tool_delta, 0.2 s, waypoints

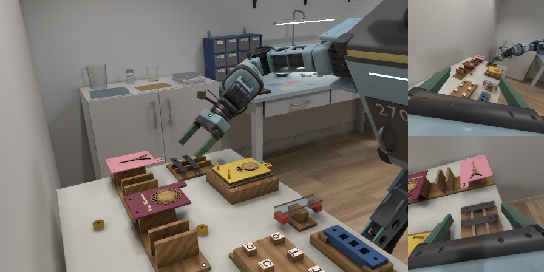R -61 378 935, -71 62 -34, -43 0 90, 110. L 322 165 394, -79 13 59, 61 17 77, 110. Base. Camera 451, -2 35 94, 100 6 0

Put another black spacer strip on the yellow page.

R491499507500500500501 L500500500 B500500500
